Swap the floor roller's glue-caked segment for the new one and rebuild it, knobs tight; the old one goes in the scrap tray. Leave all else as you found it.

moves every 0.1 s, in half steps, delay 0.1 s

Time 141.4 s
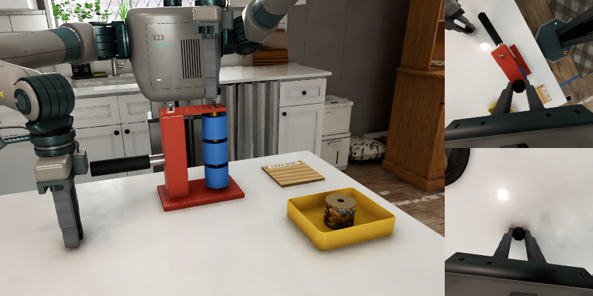C521 R428596387500600500476500597032e362518440 L494540433500600500510500599032e563460483

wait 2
L502500503
L502504503
L502508503
L501510502
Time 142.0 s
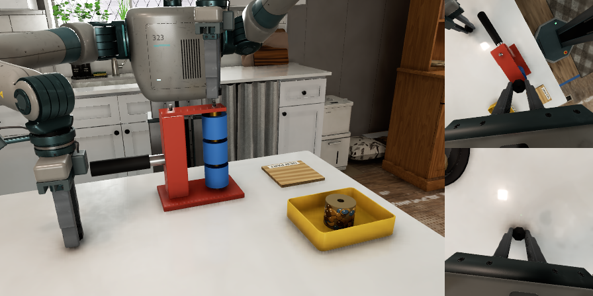C521 R428596387500600500476500597032e362518440 L495540434500600500510500599032e564460483

L501510502
L501510502e493502495
L502510503e495502497
L501508504e496504495
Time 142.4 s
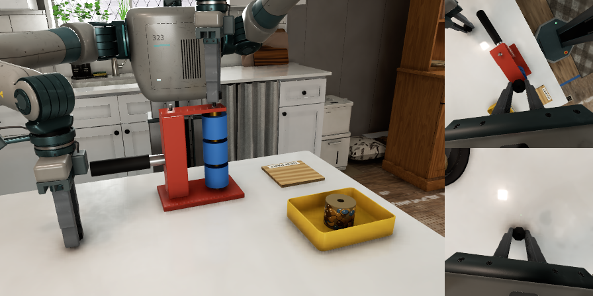C521 R428596387500600500476500597032e362518440 L495542433500600500510500599032e564460482

L501506504
L502504503
hold
hold
L502502503500524500500
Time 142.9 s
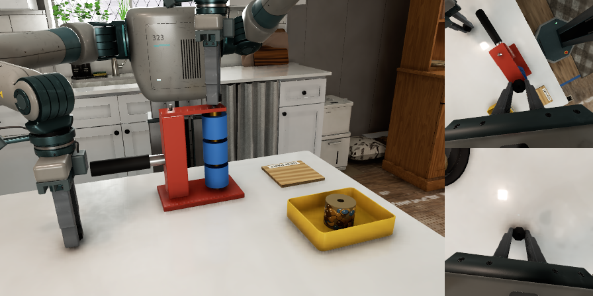C521 R428596387500600500476500597032e362518440 L495543433500600500510500599032e563460482

L502502503500550500500
L502502503500588500500
L502502503500616500500
L504502505500634500500
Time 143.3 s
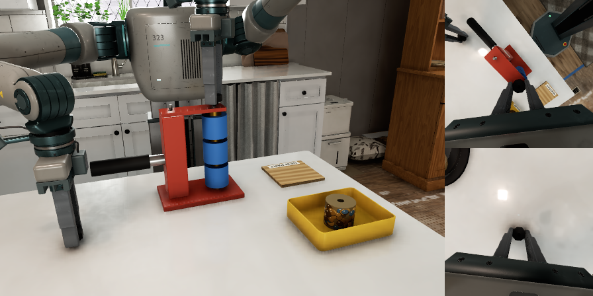C521 R428596387500600500476500597032e362518440 L495543433500600500534500594032e564463481

L504502505500640500500
L504502505500642500500e512544483
L504502505500642500500
L504502505500644500500
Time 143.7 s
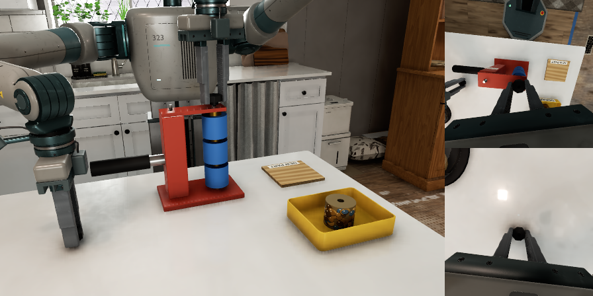C521 R428596387500600500476500597032e362518440 L495543433500600500590500543032e567470478

L504502505500644500500
L504502505500644500500
L505502503500644500500e507540487
L505502503500644500500
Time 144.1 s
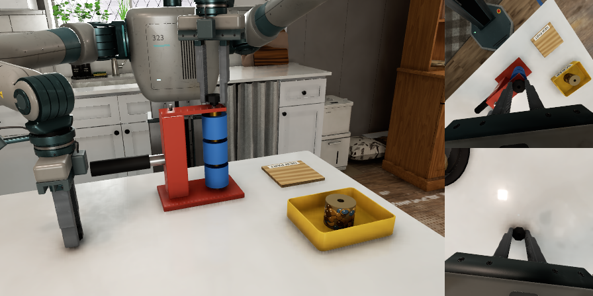C521 R428596387500600500476500597032e362518440 L495544433500600500593500462032e569476476

L504502502500644500500
L504502502500644500500
L504502502500644500500
L504502502500642500500e501534489
